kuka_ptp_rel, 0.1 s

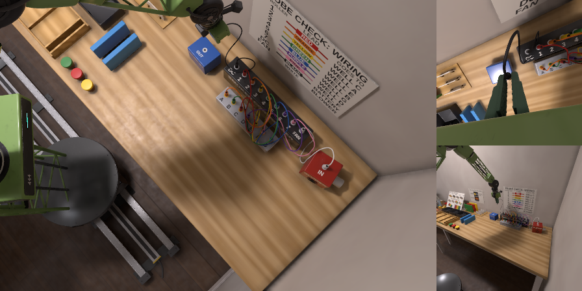R joints -19 38 99 4 33 -12, 869 283 233, 16 9 -98, 46 -89 -1, 11. Torso joints 740. Camera 826 -223 1188, -1 17 -99, 99 -14 -3

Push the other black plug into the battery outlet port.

PTP_REL {A1 0.19, A2 -0.61, A3 2.09, A4 6.62, A5 -3.98, A6 -8.49}
GRIP(0.0)
